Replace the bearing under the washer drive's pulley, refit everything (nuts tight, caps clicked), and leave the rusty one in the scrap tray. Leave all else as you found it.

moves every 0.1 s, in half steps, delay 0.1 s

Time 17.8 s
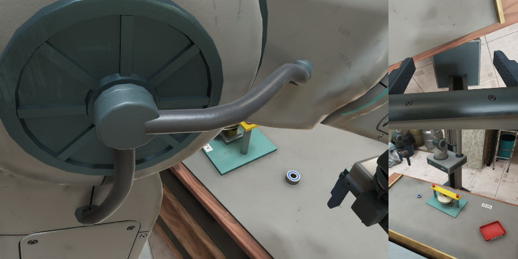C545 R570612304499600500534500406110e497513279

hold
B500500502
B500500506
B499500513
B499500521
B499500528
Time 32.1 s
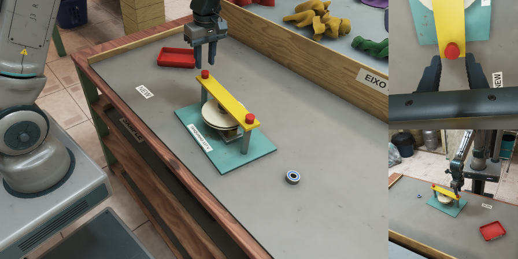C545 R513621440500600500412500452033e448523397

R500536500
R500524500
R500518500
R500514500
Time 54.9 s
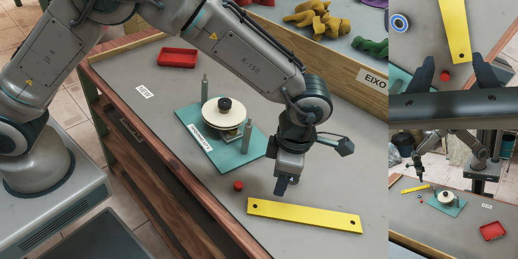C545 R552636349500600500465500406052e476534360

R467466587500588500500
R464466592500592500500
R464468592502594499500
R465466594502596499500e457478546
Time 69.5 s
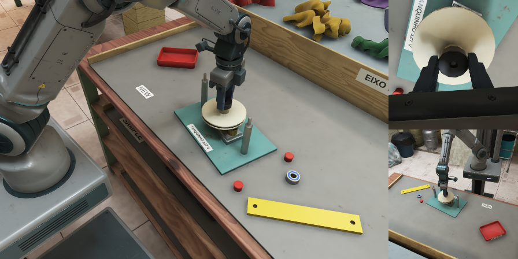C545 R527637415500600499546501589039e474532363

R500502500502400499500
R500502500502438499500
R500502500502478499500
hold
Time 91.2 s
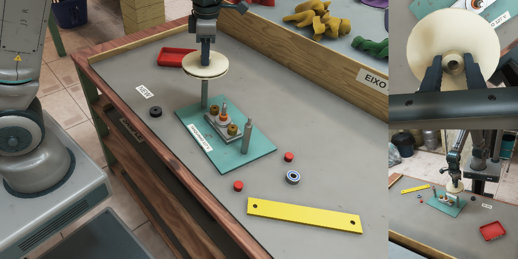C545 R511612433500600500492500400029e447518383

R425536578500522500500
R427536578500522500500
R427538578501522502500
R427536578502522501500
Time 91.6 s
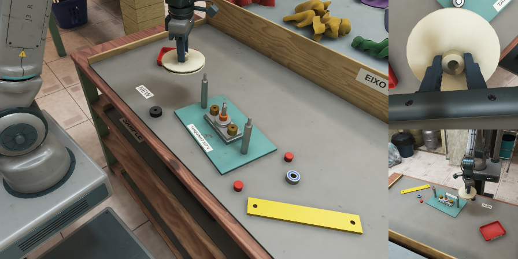C545 R495620449500600499476500403029e444519391

R429536577502522499500
R432536572500522500500e497518547
R440540566500520500500
R456554548502514501500
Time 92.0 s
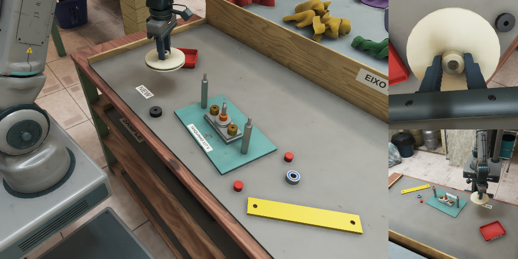C545 R480628466500600500460500408029e443523401

R468572532502508501500
R484588515500504500500
R495594506
R500584500
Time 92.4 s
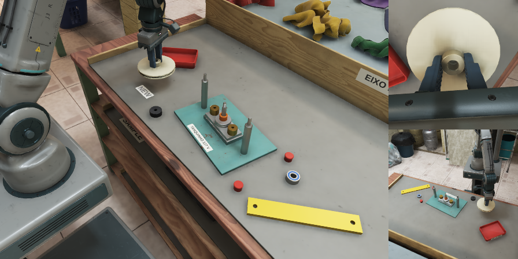C545 R472646474500600500453500412029e446531414

R501568498
R499544498
R500526500
R500510500
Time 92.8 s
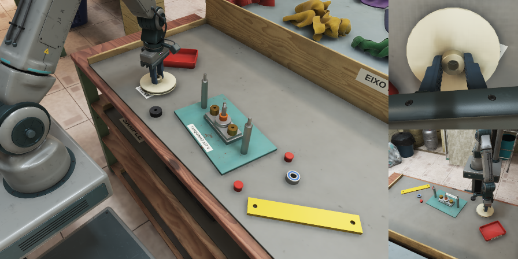C545 R472659474500600500453500412029e448536419

hold
hold
R500504500501500502510
R499504498501500502508
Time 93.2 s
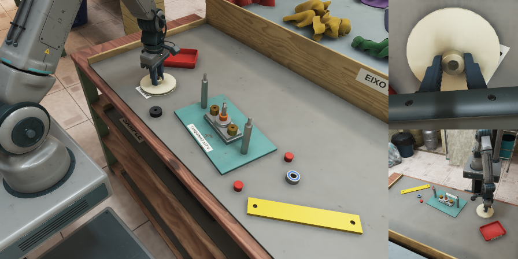C545 R472659474500600500453500412029e448536419

R500504500500500500500
hold
R500490500
R500470500
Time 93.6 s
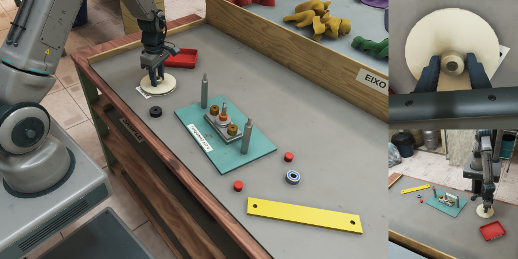C545 R472660474500600499453500412037e448536419

R500442500
R500420500
R505412494500502500500e485462455
R511416488500504500500
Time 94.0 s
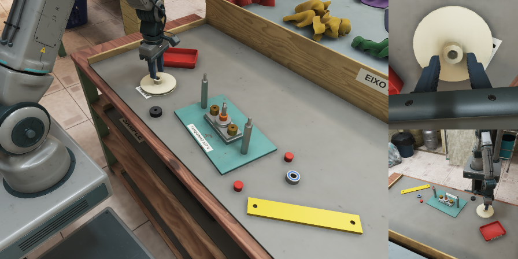C545 R472649474500600500453500412037e445531414

R524430476500508500500
R536446460500512500500
R550462444500516500500
R562470434500518500500
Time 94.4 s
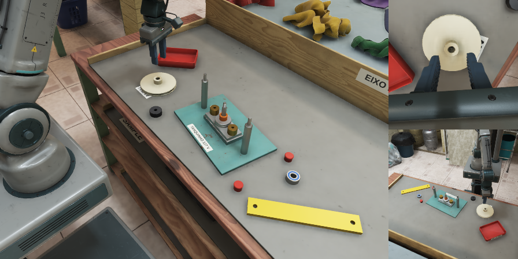C545 R477633469500600500448500414037e443524405

R568474428500520500500
R572474425500522500500
R571474423500522500500
R571474423498522501500
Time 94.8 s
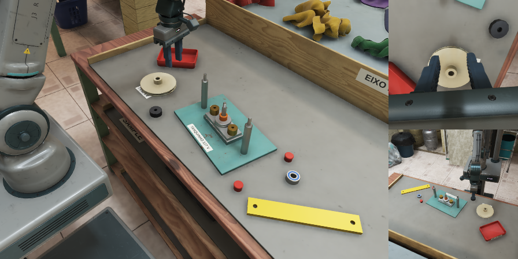C545 R491627454500600501436501423037e444521396

R572474425498520501500
R572474425500522500500
R571474423500522500500
R571474423500522500500
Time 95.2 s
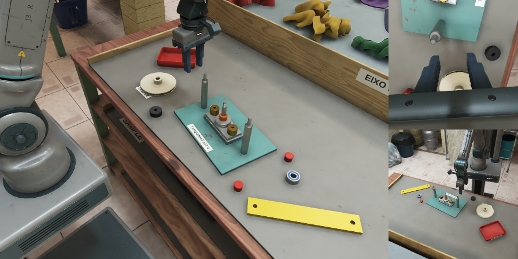C545 R506622437500600500425500434037e446519389

R566478428500520500500
R560482436500518500500
R551498445500516500500
R541524457498512499500e531512491
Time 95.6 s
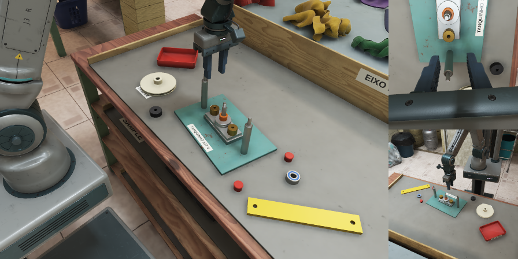C545 R522616420500600501415500448037e452520385

R529550471498508499500
R514566485500504500500
R503566497
R500554500
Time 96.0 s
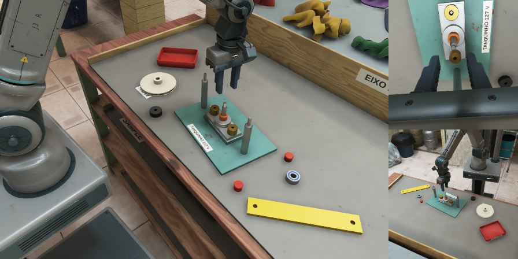C545 R527628415500600500412500452037e459524385

R500534500
R498516501
hold
hold
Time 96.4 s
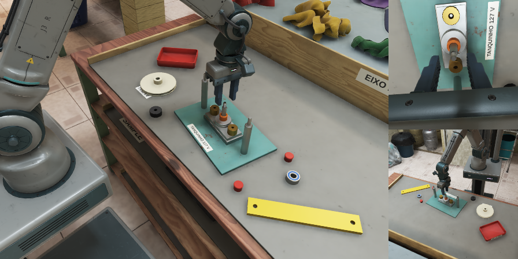C545 R527634415500600500412500452037e460526386

hold
R500516500
R499534498
R500552500
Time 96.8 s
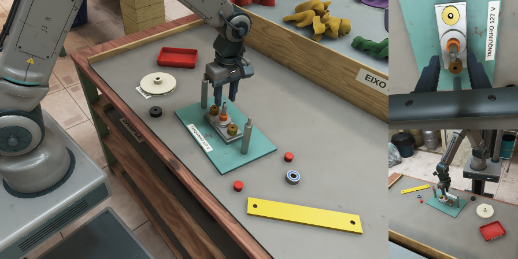C545 R527637415500600500412500452037e462527387

R502560499
R500552500
R500538500
R500526500
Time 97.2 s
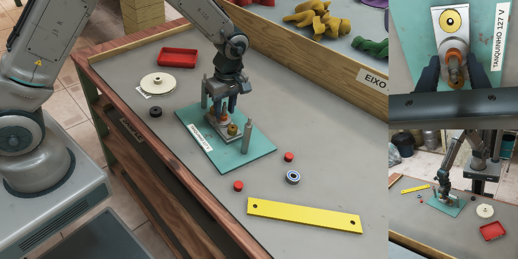C545 R527647415500600500412500452037e466530389

R500518500
hold
hold
R500500500500500500463
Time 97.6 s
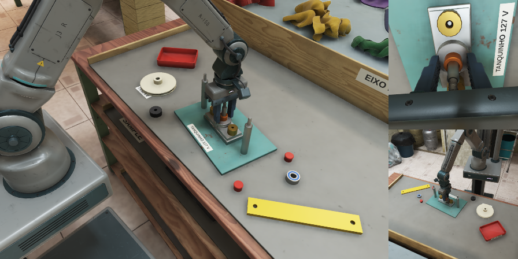C545 R527651415500600500412500452037e468532390

hold
hold
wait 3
R500482500
R500460500
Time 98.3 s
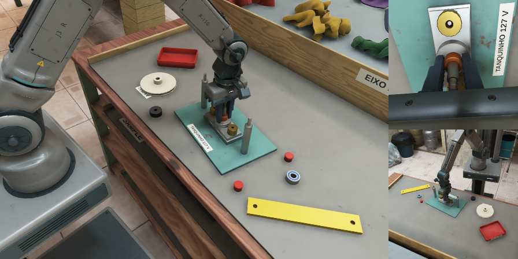C545 R527650415500600500412500452024e467531390

R500434500
R501418502
R498418509500502500500
R495430520500506500500
